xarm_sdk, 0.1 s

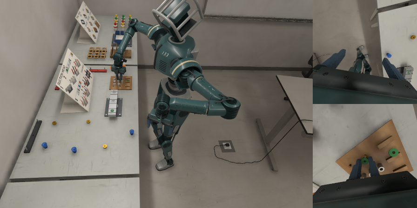R 333 -336 870, 1 0 -100, -79 62 0, 22. L 262 402 1090, 1 0 -100, 77 -64 0, 110. Base. Camera 556 998 1970, -28 -63 -72, -94 33 7
right.set_servo_cartesian([333.0, -335.7, 870.1, -179.8, 0.4, -128.0])
right.set_gripper_position(169)
left.set_servo_cartesian([261.7, 402.3, 1090.0, 179.8, -0.2, 50.1])
left.set_gripper_position(850)
base.move(0.0, 0.0, 0.0)

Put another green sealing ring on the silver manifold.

right.set_servo_cartesian([334.8, -337.0, 869.1, -179.7, 0.4, -128.0])
right.set_gripper_position(146)
left.set_servo_cartesian([262.1, 401.9, 1090.2, 179.8, -0.2, 50.1])
base.move(0.1, 0.0, 0.0)
